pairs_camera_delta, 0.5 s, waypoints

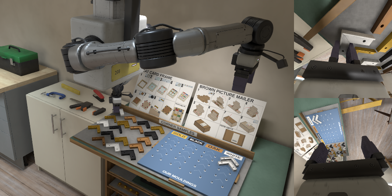R 316 -49 881, -7 90 43, -53 33 -78, 94. L -207 79 1792, -7 90 43, 22 44 -87, 21. Base. Camera 902, 7 -90 -43

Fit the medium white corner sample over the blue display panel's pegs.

R: position x=+0 y=+0 z=+0 | L: position x=+60 y=-13 z=-64 rotation rx=-0.1 ry=+0.1 rz=-0.4 grip=-21 | base forward=+0 left=+0 turn_left=+0.0
